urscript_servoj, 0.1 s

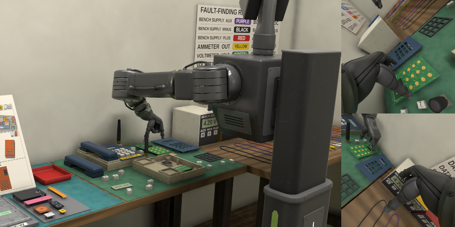R joints 98 86 -100 136 62 -60 48, 427 -281 167, 0 0 -100, 98 17 0, 81, tips 13 -10 103, 18 89 104, 3 90 105, -11 90 102, -24 88 86. L joints 83 12 -103 61 122 -49 -55, 564 -51 54, -1 0 -100, -1 100 0, 56, tips 12 8 104, 12 -86 105, 5 -37 62, -8 -34 56, -18 -33 50. Torso joints 697. Base. Camera -717 1120 526, 70 -68 -21, -69 -72 5
servoj([1.7071, 1.4953, -1.7524, 2.3746, 1.0763, -1.0557, 0.8378]) # right
rq_move(0) # right
set_thumb([0.013, -0.010, 0.103]) # right
set_index([0.018, 0.089, 0.104]) # right
set_middle([0.003, 0.090, 0.105]) # right
set_ring([-0.011, 0.090, 0.102]) # right
set_little([-0.024, 0.088, 0.086]) # right
servoj([1.4504, 0.2015, -1.7999, 1.0670, 2.1315, -0.8481, -0.9563]) # left
rq_move(77) # left
set_thumb([0.012, 0.008, 0.104]) # left
set_index([0.012, -0.086, 0.105]) # left
set_middle([0.005, -0.037, 0.062]) # left
set_ring([-0.008, -0.034, 0.056]) # left
set_little([-0.018, -0.033, 0.050]) # left
set_torso([0.697])
set_base([0.000, 0.000, 0.0000])

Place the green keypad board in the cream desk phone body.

servoj([1.7064, 1.4931, -1.7527, 2.3750, 1.0751, -1.0563, 0.8403]) # right
servoj([1.4146, 0.1898, -1.7912, 1.0295, 2.1210, -0.8419, -0.9990]) # left
rq_move(76) # left
set_thumb([0.013, 0.007, 0.104]) # left
set_middle([0.005, -0.037, 0.063]) # left
set_ring([-0.008, -0.034, 0.055]) # left
set_little([-0.017, -0.033, 0.050]) # left
set_base([0.000, 0.000, -0.0001])
